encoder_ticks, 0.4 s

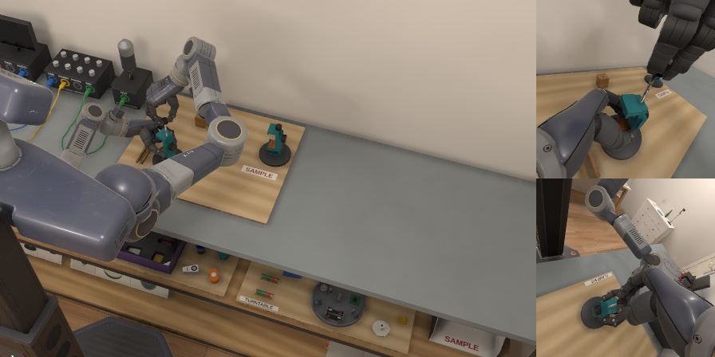R joints 17 83 -79 48 115 -95 -89, 538 -62 1014, -1 0 -100, -53 85 1, 10, tips 16 32 124, 24 57 125, 7 59 125, -10 43 56, -22 42 51. L joints -44 36 60 68 29 -76 -19, 539 -57 882, -25 -75 -61, -95 32 0, 28, tips 16 -26 124, 24 -68 125, 7 -70 125, -10 -43 56, -22 -42 50. Torso joints 616. Base. Camera -529 -680 2255, 60 17 -78, 31 -95 3
2241,2996,1154,2591,3352,972,1030,10,16,32,124,24,57,125,7,59,125,-10,43,56,-22,42,51,1551,2459,2731,2825,2382,1181,1834,28,16,-26,124,24,-68,125,7,-70,125,-10,-43,56,-22,-42,50,616,0,0,2048

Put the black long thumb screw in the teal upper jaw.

2243,2994,1155,2590,3350,971,1028,0,17,47,119,22,49,122,6,51,122,-10,43,56,-21,41,52,1551,2459,2732,2824,2381,1182,1832,13,16,-46,118,23,-57,122,6,-60,121,-10,-44,55,-21,-41,51,616,0,0,2048
